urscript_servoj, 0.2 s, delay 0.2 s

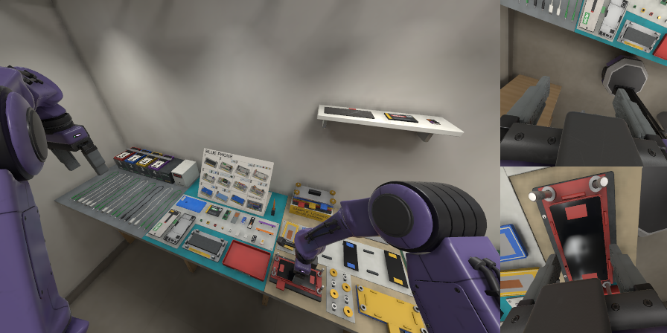R joints 121 -11 15 102 -16 -22 141, 442 -107 54, 0 0 -100, -99 14 0, 73. L joints 154 6 -53 78 48 -98 -24, 416 569 468, 0 0 -100, 0 -100 0, 94. Torso joints 789. Base. Camera 136 19 765, 78 17 -60, 21 -98 0
servoj([2.1078, -0.1997, 0.2560, 1.7867, -0.2708, -0.3855, 2.4576]) # right
rq_move(57) # right
servoj([2.6795, 0.1091, -0.9329, 1.3560, 0.8297, -1.7095, -0.4261]) # left
rq_move(0) # left
set_torso([0.789])
set_base([0.000, 0.000, 0.0000])

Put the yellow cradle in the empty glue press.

servoj([2.2893, -0.0341, 0.2703, 1.9753, -0.4054, -0.4262, 2.3024]) # right
servoj([2.6791, 0.1071, -0.9320, 1.3574, 0.8300, -1.7086, -0.4252]) # left
set_base([0.000, 0.000, -0.0003])
